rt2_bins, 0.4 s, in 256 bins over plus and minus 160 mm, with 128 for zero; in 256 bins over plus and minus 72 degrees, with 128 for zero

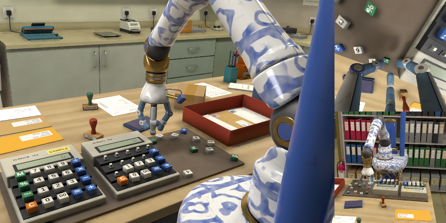R 581 -5 70, -1 1 -100, 0 100 1, 31, tips 0 -24 146, 20 11 146, -20 12 146. Base. Camera -241 437 487, 80 -48 -36, -49 -87 6

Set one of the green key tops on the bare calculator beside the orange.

0 136 124 112 128 128 135 200 128 128 128 128 128 128 128 128 128 128 128 128
